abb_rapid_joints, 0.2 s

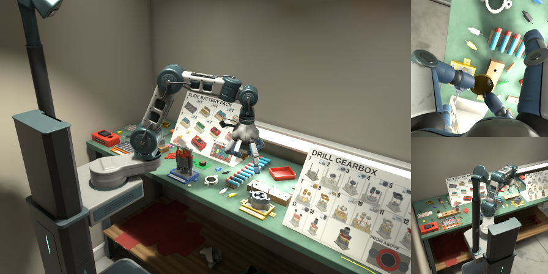R joints 27 32 17 90 1 73 -31, 410 -412 169, 0 0 -100, 88 -48 -1, 28, tips 0 -23 127, 103 0 153, 0 24 127, -103 0 153. Torso joints 577. Base. Camera -602 -1014 791, 72 56 -41, 62 -78 1
MoveAbsJ [26.6,32.3,16.6,90.3,0.6,73.4,-31.1], vmax, fine, tool0;
g_MoveTo 28.4;
Set_thumb [0.0,-23.1,127.2];
Set_index [102.5,0.0,153.3];
Set_middle [0.0,24.3,127.2];
Set_ring [-102.7,0.0,152.8];
Set_torso [576.7];
Set_base [0.0,0.0,0.0];

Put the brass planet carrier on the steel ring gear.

MoveAbsJ [31.8,30.6,23.2,82.8,0.6,73.7,-34.2], vmax, fine, tool0;
g_MoveTo 13.5;
Set_thumb [0.0,-22.0,125.7];
Set_middle [0.0,21.3,125.2];
Set_ring [-102.8,0.0,152.8];
